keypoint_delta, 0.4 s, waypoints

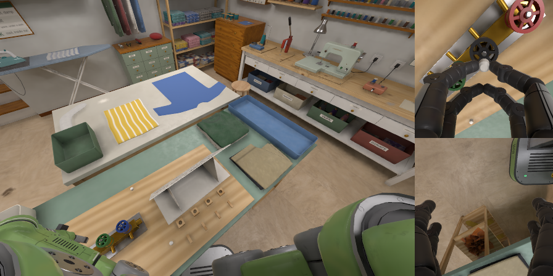R 486 663 46, 0 100 0, -99 0 -10, 126, tips 18 -74 147, 18 74 147, -18 74 147, -18 -74 147. L -488 700 59, 0 100 0, -100 0 8, 11, tips 18 13 146, 18 -14 147, -18 -6 146, -18 5 145. Base. Camera 850, 0 76 65, 100 0 0

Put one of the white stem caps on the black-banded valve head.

R500500500i500500500m500500500r500500500 L499510491511499500489499502t500487494i500520491m500517491r500483491 B500500500
